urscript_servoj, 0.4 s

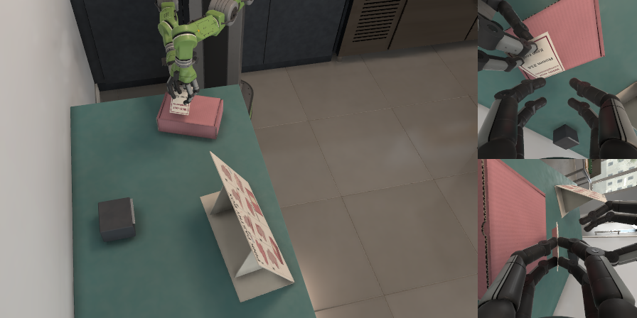R joints -17 -30 62 78 22 -54 16, 611 -16 169, 83 35 -44, 46 0 89, 0, tips 18 -5 145, 18 6 146, -18 6 145, -18 -5 146. L joints -17 51 29 31 48 -130 -50, 688 13 204, 12 -5 -99, 40 92 0, 36, tips 19 26 147, 18 -26 146, -18 -26 147, -18 26 146. Torso joints 673. Base. Camera 1854 357 1428, -60 -6 -80, -15 99 4
servoj([-0.2886, -0.5303, 1.0839, 1.3631, 0.3813, -0.9356, 0.2824]) # right
rq_move(255) # right
set_thumb([0.018, -0.005, 0.145]) # right
set_index([0.018, 0.006, 0.146]) # right
set_middle([-0.018, 0.006, 0.145]) # right
set_ring([-0.018, -0.005, 0.146]) # right
servoj([-0.2890, 0.8855, 0.5065, 0.5479, 0.8357, -2.2684, -0.8677]) # left
rq_move(182) # left
set_thumb([0.019, 0.026, 0.147]) # left
set_index([0.018, -0.026, 0.146]) # left
set_middle([-0.018, -0.026, 0.147]) # left
set_ring([-0.018, 0.026, 0.146]) # left
set_torso([0.673])
set_base([0.000, 0.000, 0.0000])

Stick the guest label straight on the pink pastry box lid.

servoj([-0.3143, -0.5274, 1.0842, 1.3589, 0.3559, -0.9311, 0.3092]) # right
set_thumb([0.018, 0.010, 0.137]) # right
set_index([0.018, -0.010, 0.138]) # right
set_middle([-0.018, -0.005, 0.141]) # right
set_ring([-0.018, 0.016, 0.132]) # right
servoj([-0.2966, 0.9019, 0.4861, 0.5453, 0.8245, -2.2475, -0.8873]) # left
rq_move(181) # left
set_thumb([0.019, 0.026, 0.146]) # left
set_index([0.018, -0.026, 0.147]) # left
set_middle([-0.018, -0.026, 0.146]) # left
set_base([0.000, 0.000, -0.0004])
